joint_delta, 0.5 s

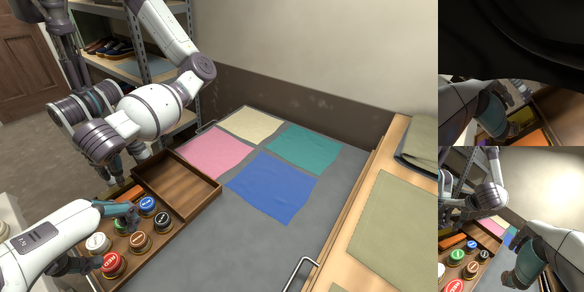R joints 18 49 -6 94 105 -86 -77, 531 -355 226, 2 34 -94, 6 94 34, 54, tips 22 21 153, 30 95 154, 6 96 155. L joints 51 5 -87 96 79 -100 -99, 264 -181 84, 0 -1 -100, 98 -20 0, 38, tips 21 -28 153, 30 -87 155, 6 -87 155. Torso joints 563. Base. Camera 804 -412 606, -39 66 -64, 87 50 -2

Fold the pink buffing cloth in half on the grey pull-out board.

R499501500502500500501495t499502500i500498500m500496499 L505526525525512503531506t500503500i500497500m500497500 B500500500
